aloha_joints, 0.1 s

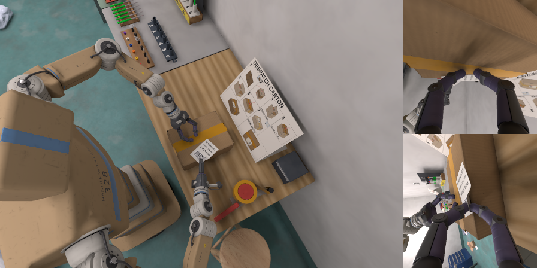R joints 34 47 -64 102 -19 -5 -132, 431 -106 119, 45 76 -47, -24 -40 -88, 0, tips 0 -7 146, 0 7 146. L joints 77 24 -103 87 -27 -4 -14, 464 20 119, 25 -64 -73, 94 35 1, 14, tips 0 15 146, 0 -15 147. Torso joints 535. Base. Camera 274 -295 1133, 21 28 -94, 86 -51 4
[1.338, 0.427, -1.806, 1.515, -0.468, -0.065, -0.244, 0.11, 0.000, 0.015, 0.146, 0.000, -0.015, 0.147, 0.594, 0.813, -1.111, 1.781, -0.333, -0.090, -2.297, 0.00, 0.000, -0.007, 0.146, 0.000, 0.007, 0.146, 0.535, 0.000, 0.000, 0.000]

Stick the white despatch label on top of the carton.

[1.333, 0.420, -1.809, 1.500, -0.471, -0.058, -0.245, 0.16, 0.000, 0.021, 0.148, 0.000, -0.015, 0.146, 0.604, 0.818, -1.105, 1.796, -0.344, -0.099, -2.281, 0.00, 0.000, -0.007, 0.144, 0.000, 0.006, 0.145, 0.535, 0.000, 0.000, 0.000]
